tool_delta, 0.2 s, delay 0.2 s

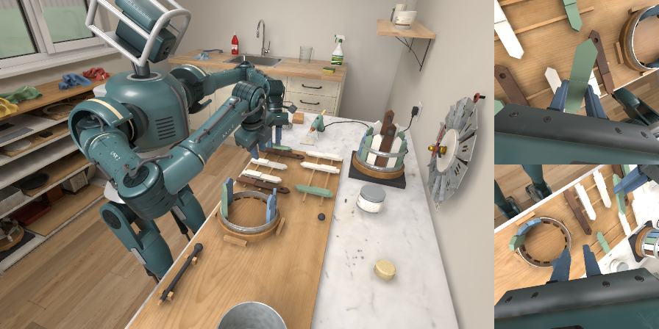R 40 393 711, 16 90 40, 60 -41 68, 24. L 111 500 961, 4 94 -35, -82 -17 -55, 30. Base. Camera 1501, 1 53 85, 100 -2 0

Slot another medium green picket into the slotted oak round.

R476549525472505465500 L586553519469533567491 B500500500
